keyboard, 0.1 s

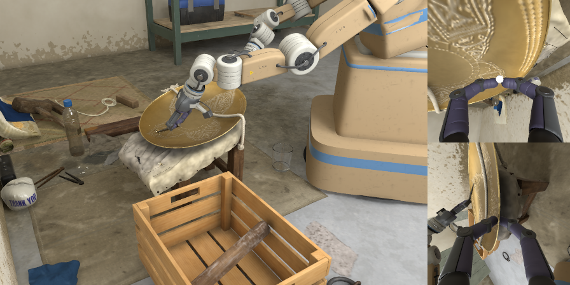R 55 461 1253, -52 68 -51, 48 73 48, 0, tips 0 -10 146, 0 5 146. L -122 517 1053, -40 87 27, -49 4 -87, 4, tips 0 13 129, 0 -8 130. Camera 807, 0 48 88, 100 0 0

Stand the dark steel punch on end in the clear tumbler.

L> r4 x4
